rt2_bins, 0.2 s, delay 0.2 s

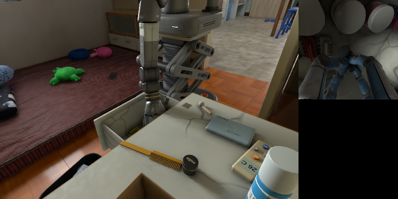R 392 214 83, 25 39 -89, 56 69 46, 9, tips 0 -7 118, 10 0 123, 0 16 122, -10 0 123. Camera 748 563 560, -57 -62 -54, -71 70 -6

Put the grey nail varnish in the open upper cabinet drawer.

0 131 130 122 130 127 125 255 128 128 128 128 128 128 128 128 128 128 128 128
